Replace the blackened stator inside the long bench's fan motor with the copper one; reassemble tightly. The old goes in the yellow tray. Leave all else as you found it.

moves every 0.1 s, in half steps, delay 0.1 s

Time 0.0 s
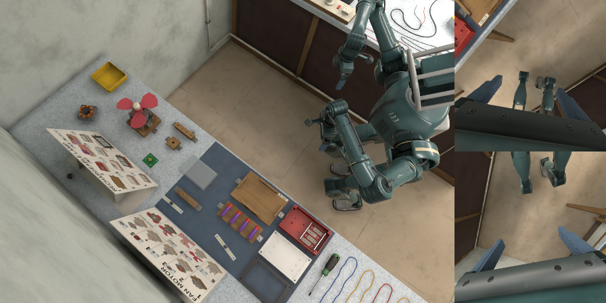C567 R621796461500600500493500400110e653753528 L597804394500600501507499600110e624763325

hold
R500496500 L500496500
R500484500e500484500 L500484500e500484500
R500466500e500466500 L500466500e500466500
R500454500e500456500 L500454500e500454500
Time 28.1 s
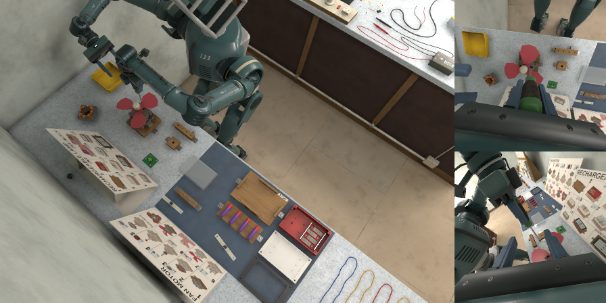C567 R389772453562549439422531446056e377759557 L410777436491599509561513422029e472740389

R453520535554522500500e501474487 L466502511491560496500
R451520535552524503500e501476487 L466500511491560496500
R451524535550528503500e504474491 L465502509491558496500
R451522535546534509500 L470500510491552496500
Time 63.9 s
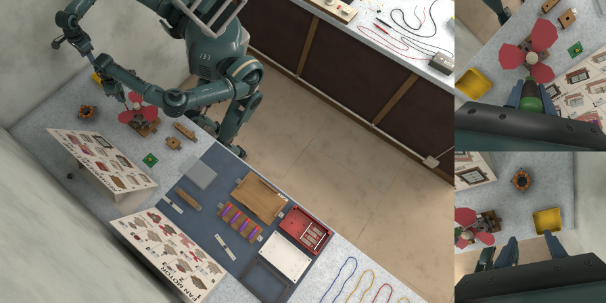C567 R351789480500600500424500565056e380742549 L388799439499600500495500400029e454756404

L498506501500400500500e499496502
L496506501500378500500
L496506501500378500500e499492504
L496506501500378500500
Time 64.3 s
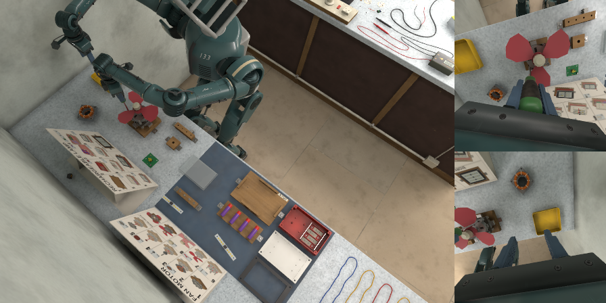C567 R351789480500600500424500565056e380742549 L388800439500600500558500419029e454755405

L496504501500378500500
L498504501500376500500e501490504
L498504499498378501500
L498504499500378500500
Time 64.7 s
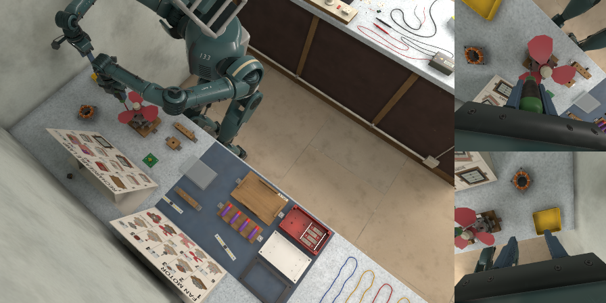C567 R351789480500600500424500565056e380742549 L387800440500600500600500494029e454753406

L498504499500378500500e501488504
L497504497500378500500
L498504499500378500500
L499504498500378500500e502488501
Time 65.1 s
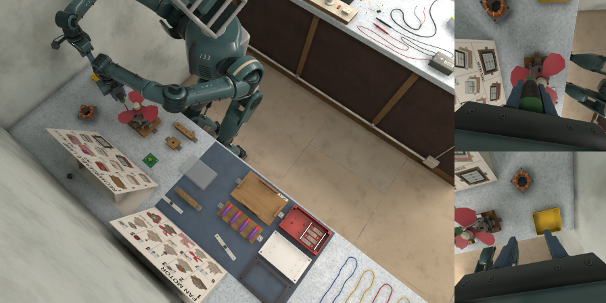C567 R351789480500600500424500565056e380742549 L387800439500600500568500573029e454751406

L499504498498378501500
L499504498500378500500e503484503
L501504496500378500500
L501504498500378500500
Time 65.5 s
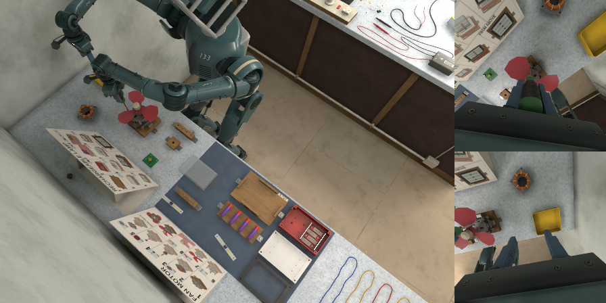C567 R351789480500600500424500565056e380742549 L387800439500600500486500599029e455748407

L501504498500378500500e507484502
L502504499498378501500
L502504499498378501500
L502504499498378501500e504482507
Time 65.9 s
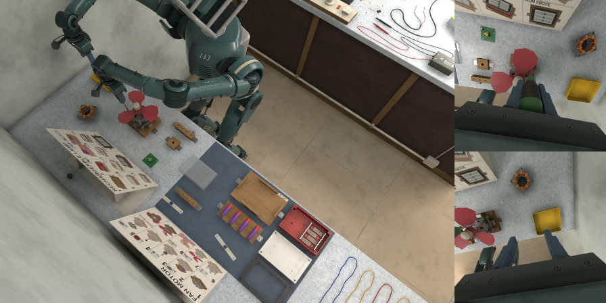C567 R351789480500600500424500565056e380742549 L387800438500600500415500552029e456745408

L502504499500386500500
L502504499500428500500
L500504500500472500500
hold
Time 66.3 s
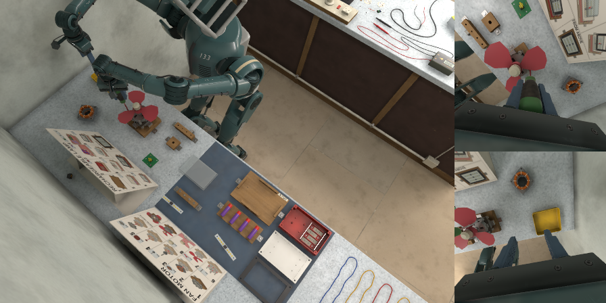C567 R351789480500600500424500565056e380742549 L388800438500600500400500490029e457742408

hold
L500498500500514500500
L500496500500536500500
L498494501500572500500e498504501
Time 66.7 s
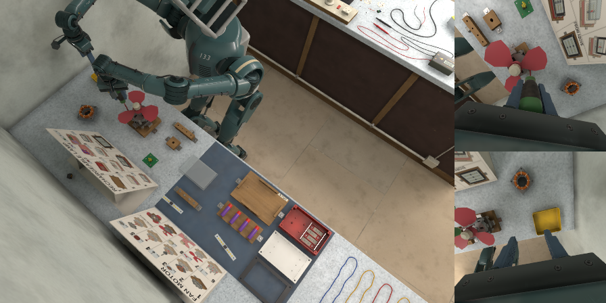C567 R351789480500600500424500565056e380742549 L388799438500600500400500496029e457743408

L498498499500604500500
L498498501500618500500
L498500501500622500500e495516495
L496500501500622500500
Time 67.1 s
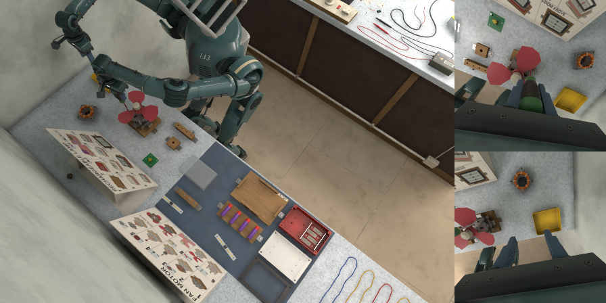C567 R351789480500600500424500565056e380742549 L387799438499600500424499565029e456746407

L499500502499622498500e492514502
L499500502500622500500
L499500502500622500500e496512499
L499500502500622500500
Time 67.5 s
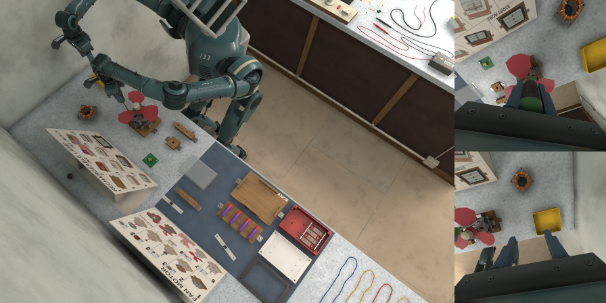C567 R351789480500600500424500565056e380742549 L387799439500600500504500600029e455749407

L499498502500622500500
L501500502500622500500e496508499
L502500501500622500500
L502500501500622500500
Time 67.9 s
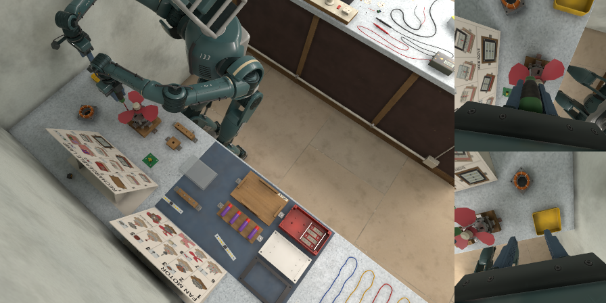C567 R351789480500600500424500565056e380742549 L387799439500600500580500559029e454752406

L502500501500622500500e497510497
L502500501500622500500
L502498501500624500500e499506498
L502500501499624498500
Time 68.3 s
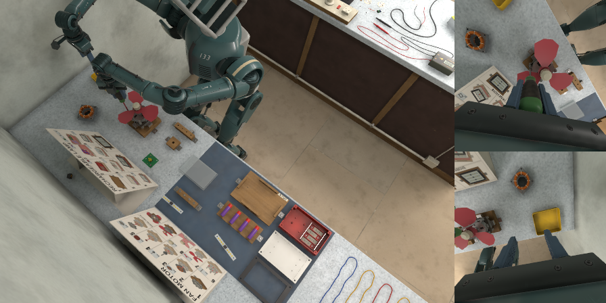C567 R351789480500600500424500565056e380742549 L387799440499600500597501474029e454754405

L502500499499622498500
L502500499502622499500e501506496
L501500498502618499500
L501504498500600500500
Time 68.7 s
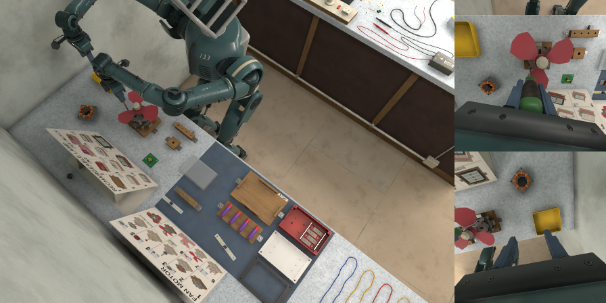C567 R351789480500600500424500565056e380742549 L388799439500600500540500408029e453756405

L502508499500566500500
L500506500500492500500e501498498
L498504501500422500500e501492502
L499504502500386500500
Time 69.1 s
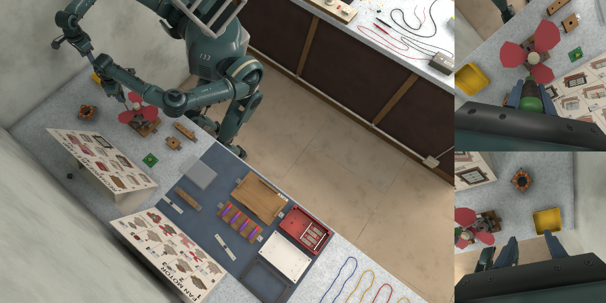C567 R351789480500600500424500565056e380742549 L388800439500600500519500402029e453756405

L499504502498378501500
L498504501498378501500e501490504
L496504501500378500500
L496504499500378500500
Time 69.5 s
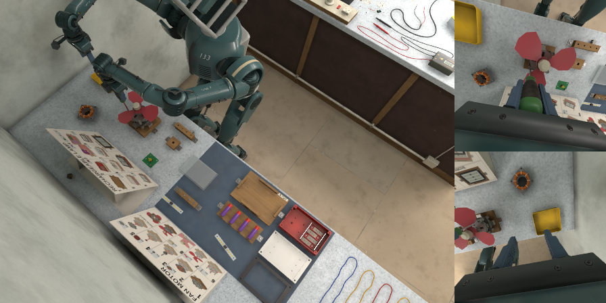C567 R351789480500600500424500565056e380742549 L388800440500600500587500452029e454754405

L498504499500378500500e499488504
L498504499500378500500
L498504499500378500500
L498504499498378501500e501490504
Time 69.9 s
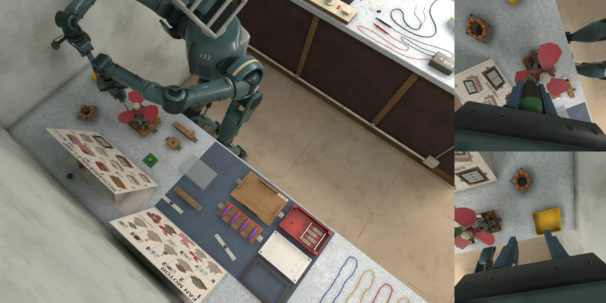C567 R351789480500600500424500565056e380742549 L387799439500600500593500537029e454753406

L499504498500378500500
L499504496500376500500e503486503
L499504496500376500500
L499504498500378500500
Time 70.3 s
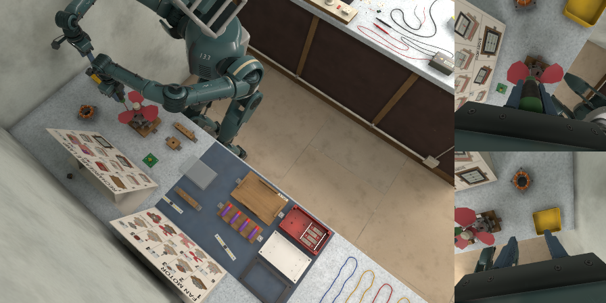C567 R351789480500600500424500565056e380742549 L387799439500600500530500596029e454750407

L501504498498378501500e504486501
L501504498500378500500
L501504498500378500500e507482502
L502504499500378500500
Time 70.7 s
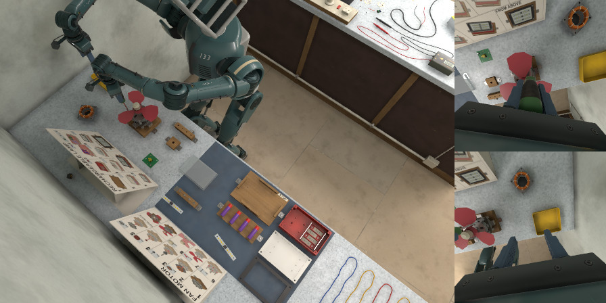C567 R351789480500600500424500565056e380742549 L387799438500600500445500583029e455747407

L502504499498378501500
L502504501498378501500e504482507
L502504499500388500500
L502504499500428500500
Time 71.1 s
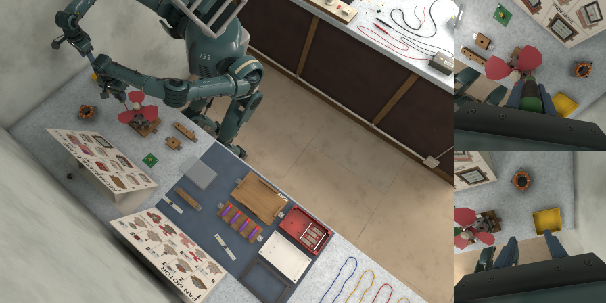C567 R351789480500600500424500565056e380742549 L388799438500600500401500510029e456743408

L500504500500472500500
hold
hold
L500500500500516500500
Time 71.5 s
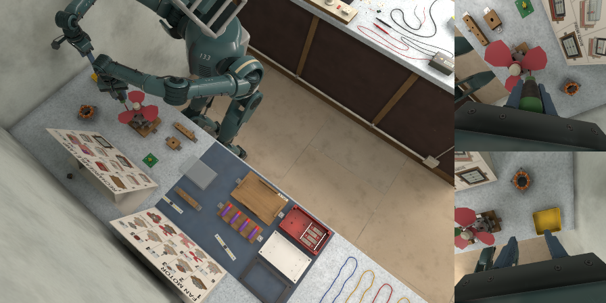C567 R351789480500600500424500565056e380742549 L388799438500600500401500489029e456743408

L499494498500536500500e499498502
L498494499500572500500
L498496499500604500500
L498500501499618498500e493516498
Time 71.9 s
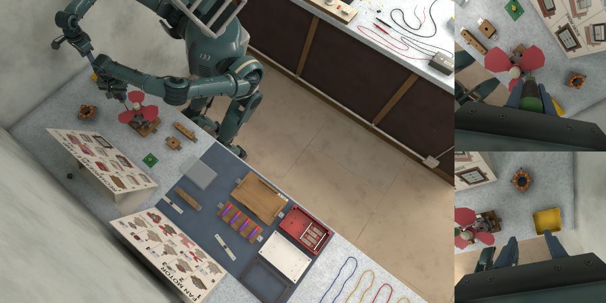C567 R351789480500600500424500565056e380742549 L387799438499600500404499527029e456745408

L496500501500620500500
L497500503500622500500
L499500502500622500500e497514497
L499500502500622500500
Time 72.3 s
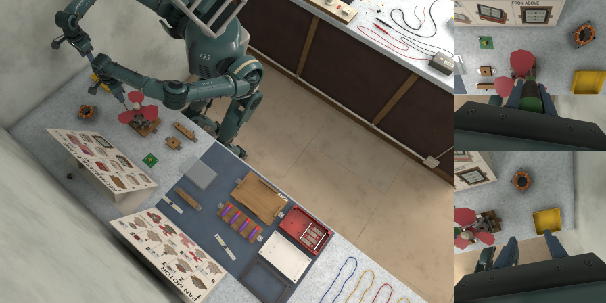C567 R351789480500600500424500565056e380742549 L387799439500600500460500592029e455748407

L499500502500624500500e498510499
L499500502499622498500
L501500502499622498500
L501500504500622500500e496510499
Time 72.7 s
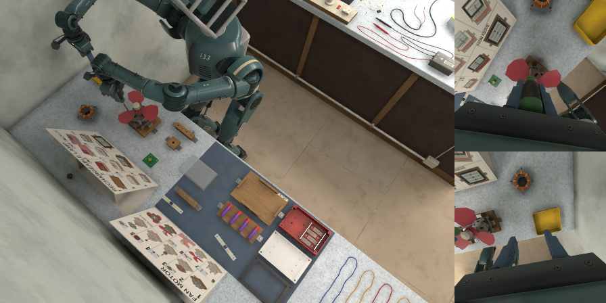C567 R351789480500600500424500565056e380742549 L387799439500600500547500588029e454751407

L501500502502622499500
L502498501500622500500
L502500501500622500500e499508496
L502500501500622500500
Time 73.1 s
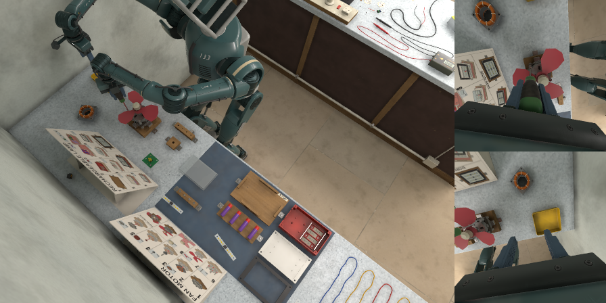C567 R351789480500600500424500565056e380742549 L387799439500600500598500519029e454753406

L502500501500622500500e498506499
L502500499500622500500
L504500499502624499500e499506496
L504500499502624499500
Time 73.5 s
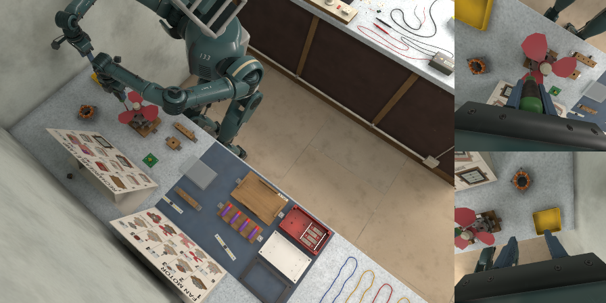C567 R351789480500600500424500565056e380742549 L387799439500600500576500435029e453755405

L502500499500618500500
L501504498500598500500
L500506500500566500500e499506498
L500506500500492500500
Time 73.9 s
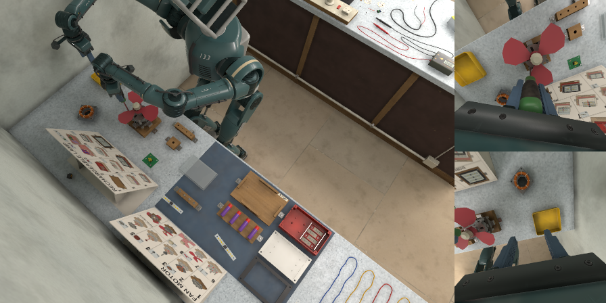C567 R351789480500600500424500565056e380742549 L388799439500600500508500400029e453757404

L499504502500422500500e501494502
L499504502500386500500
L497504503500378500500e501490504
L496504501500378500500
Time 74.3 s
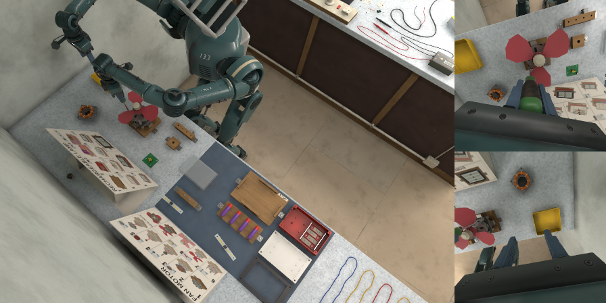C567 R351789480500600500424500565056e380742549 L388799439500600500558500419029e453755405

L496504501500378500500
L496504501500376500500e501490504
L498504499500376500500
L498504499500376500500
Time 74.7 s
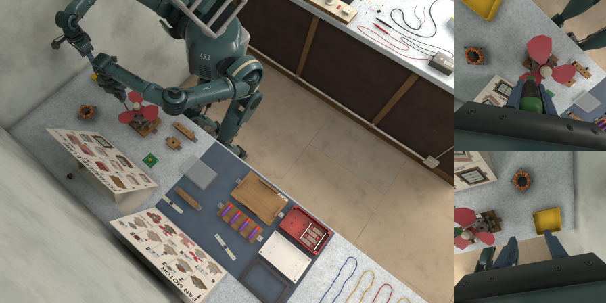C567 R351789480500600500424500565056e380742549 L387799439500600500600500494029e454753406

L498504499500378500500e502492501
L498504499500378500500
L498504499498376501500e502486506
L499504498498376501500
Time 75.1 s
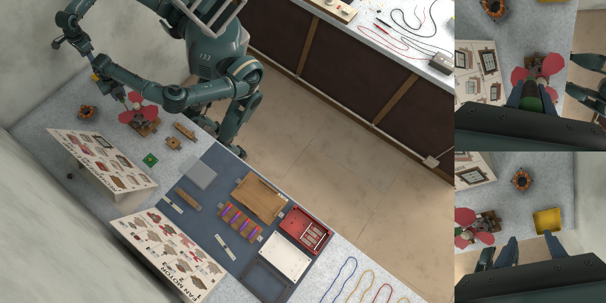C567 R351789480500600500424500565056e380742549 L387799439500600500568500573029e454751407

L499504496500376500500
L501504496500376500500e504486501
L501504496500378500500
L501504498498378501500
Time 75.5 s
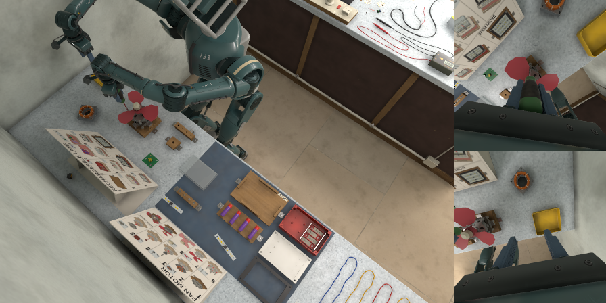C567 R351789480500600500424500565056e380742549 L387799439500600500486500599029e455749407

L501504498498376501500e505484503
L501504498500376500500
L502504499500378500500
L502504499498378501500e506482507
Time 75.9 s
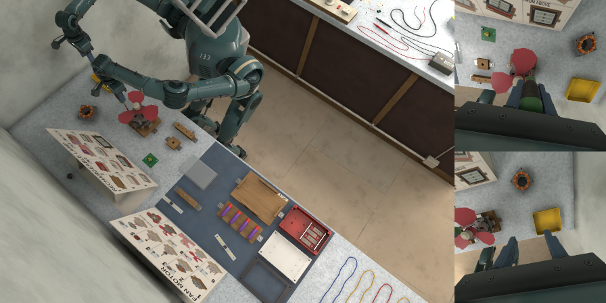C567 R351789480500600500424500565056e380742549 L387799438500600500415500552029e456746407

L502504501498386501500
L502504499500426500500
L500504500500470500500
hold
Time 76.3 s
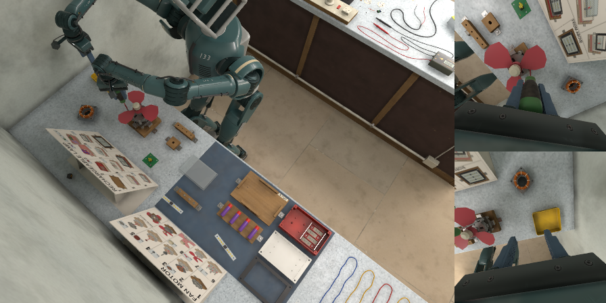C567 R351789480500600500424500565056e380742549 L388799438500600500401500490029e456743408

L500504500
L500502500500502500500
L500498500500516500500
L500494500500534500500
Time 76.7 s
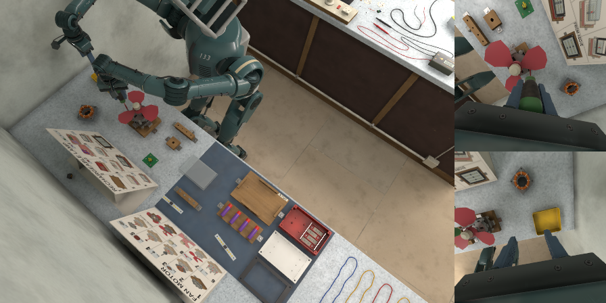C567 R351789480500600500424500565056e380742549 L388799438500600500400500491029e456744408

L498494499500570500500e498502501
L498498499500602500500
L498502501500618500500
L498500501499622498500e495516497
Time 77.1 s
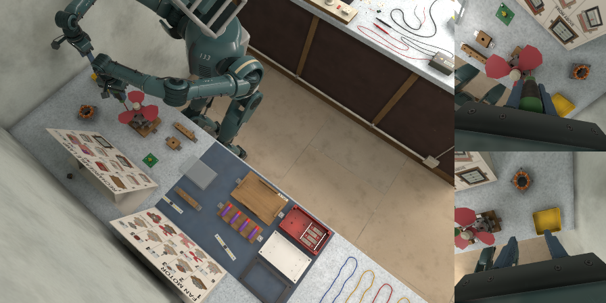C567 R351789480500600500424500565056e380742549 L387799438499600500412499547029e456746407

L498500501499622498500
L497500503500622500500
L499500502502622499500e496512499
L499498502502622499500
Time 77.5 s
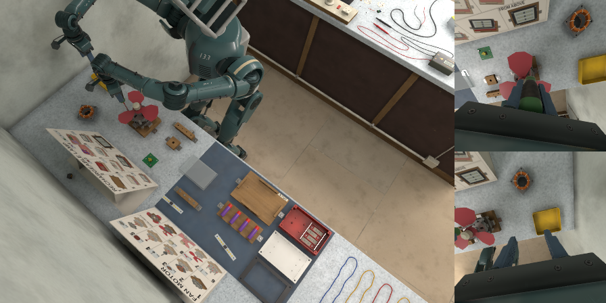C567 R351789480500600500424500565056e380742549 L387799439500600500482500598029e455749407

L499498502500622500500
L501500502500622500500e496510499
L501500502500622500500
L501500502500624500500
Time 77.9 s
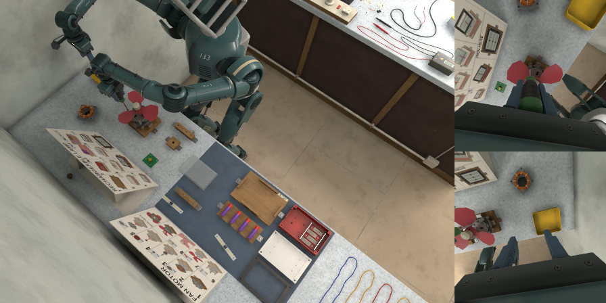C567 R351789480500600500424500565056e380742549 L387799439500600500565500576029e454752406

L502500501500622500500e498508499
L502500501500622500500
L502498501500622500500
L502500501500622500500e499510496
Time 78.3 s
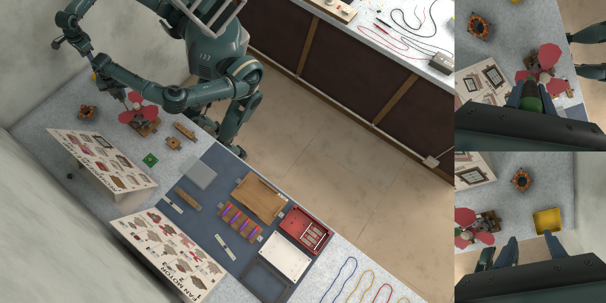C567 R351789480500600500424500565056e380742549 L387799439500600500600500496029e453754406

L502500501500622500500
L502500499502622499500e501504496
L502500499502622499500
L501500498500618500500
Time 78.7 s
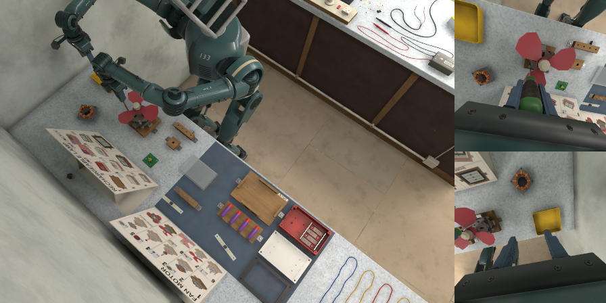C567 R351789480500600500424500565056e380742549 L388799439500600500560500420029e453755405

L502504499500600500500
L502508499500568500500e499504498
L500506500500492500500e502496499
L498504501500420500500e501494502
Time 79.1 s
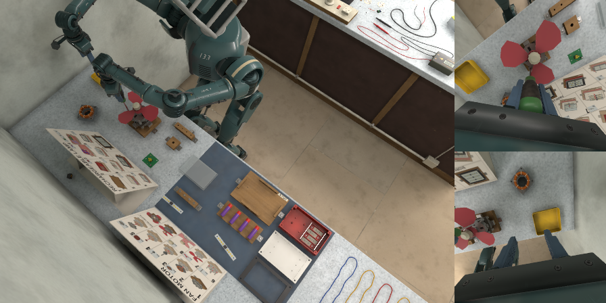C567 R351789480500600500424500565056e380742549 L388799439500600500504500400029e453756405

L498504501500386500500
L498504501500378500500
L498504501500378500500e499488504
L496504501498376501500
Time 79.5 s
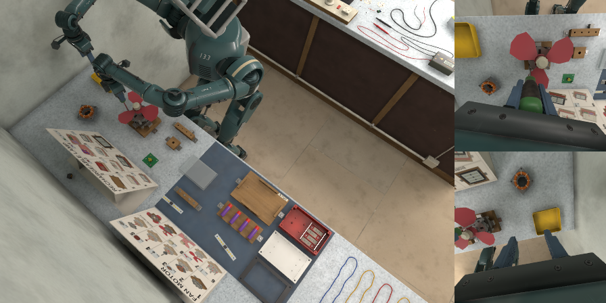C567 R351789480500600500424500565056e380742549 L388799439500600501575501433029e454755405

L496504501498376499500
L496504499500376500500
L498504499500376500500e502490501
L498504499500378500500
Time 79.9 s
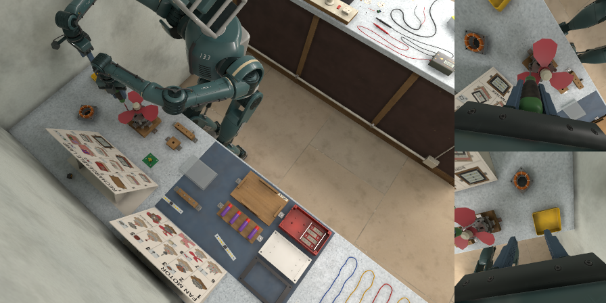C567 R351789480500600500424500565056e380742549 L387799439500600500599500516029e454753406

L498504499498378501500
L499504498498376501500e503488503
L499504496500376500500
L499504496500376500500
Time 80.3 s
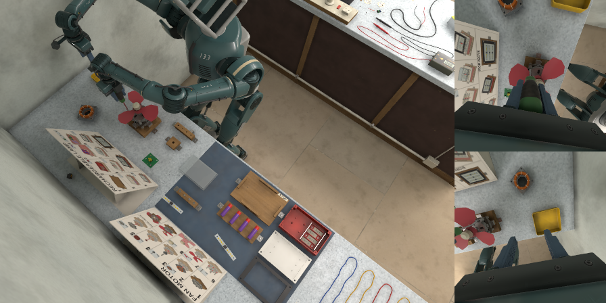C567 R351789480500600500424500565056e380742549 L387799439500600500550500586029e454751406

L499504498500376500500e504486501
L501504498498378501500
L501504498500378500500
L501504498500378500500e505486503
